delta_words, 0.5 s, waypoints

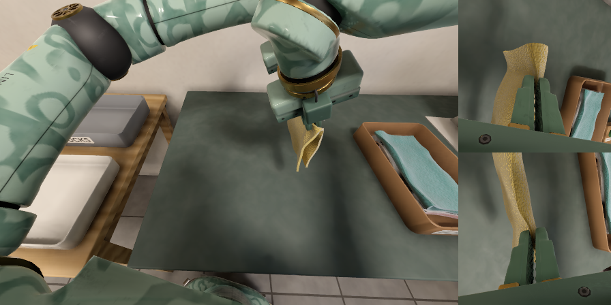R 162 214 244, 46 85 25, 88 -47 -3, 5. L 171 214 417, 46 83 32, 88 -47 -3, 4. Base. Head 14 52. Camera 1242, 0 78 62, 100 0 0

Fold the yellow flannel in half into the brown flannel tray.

R right 0 tipaway 0 close 1 L right 0 tipaway 0 close 2 B502451500
